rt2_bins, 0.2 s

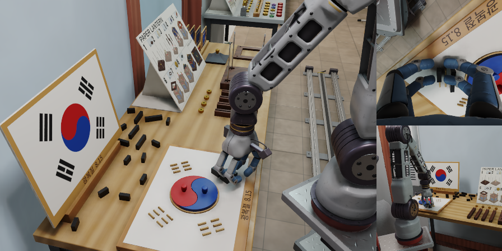R 548 -174 32, -1 1 -100, 98 20 -1, 16, tips 18 -16 131, 18 16 131, -18 16 131, -18 -16 131. Base. Camera 1004 362 666, -41 -72 -57, -87 49 0

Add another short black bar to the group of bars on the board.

0 129 126 134 128 128 128 224 128 128 128 128 128 128 128 128 128 128 128 128 128 128 128
